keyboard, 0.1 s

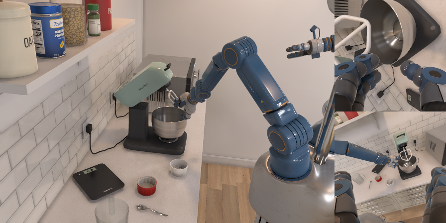R 567 302 1300, -95 28 17, 27 37 89, 115, tips 0 -72 116, 15 70 117, -15 70 117. L 102 648 1374, -37 75 55, 39 66 -64, 30, tips 0 27 116, 15 -25 118, -15 -26 117. Camera 1835, 2 43 90, 100 -5 0

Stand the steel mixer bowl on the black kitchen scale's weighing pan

L> f13 w3 k1 e2 l1
